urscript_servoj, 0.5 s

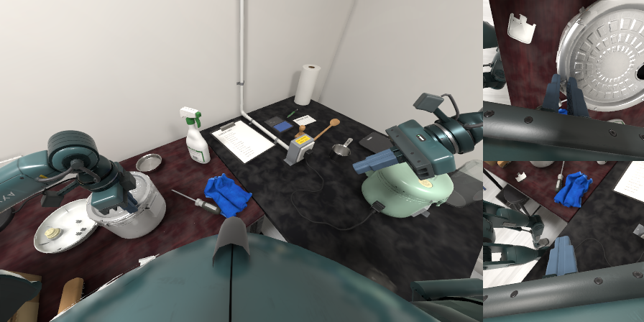R joints 87 97 -83 122 -49 69 -62, 336 -287 296, 11 70 -71, 99 -17 -1, 0. L joints 34 68 -39 131 -106 100 166, 332 289 167, 1 1 -100, 91 40 1, 12. Torso joints 401. Base. Head -2 47. Camera 109 -3 578, 68 -3 -74, -4 -100 0
servoj([1.5115, 1.6949, -1.4562, 2.1245, -0.8555, 1.1994, -1.0859]) # right
rq_move(255) # right
servoj([0.6019, 1.1885, -0.6809, 2.2823, -1.8482, 1.7429, 2.9049]) # left
rq_move(227) # left
set_torso([0.401])
set_base([0.000, 0.000, 0.0000])
set_head([-0.0435, 0.8270])

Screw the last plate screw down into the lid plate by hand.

rq_move(248) # right
servoj([0.5990, 1.1820, -0.6859, 2.2772, -1.8573, 1.7407, 2.9103]) # left
rq_move(255) # left
set_base([0.000, 0.000, 0.0001])
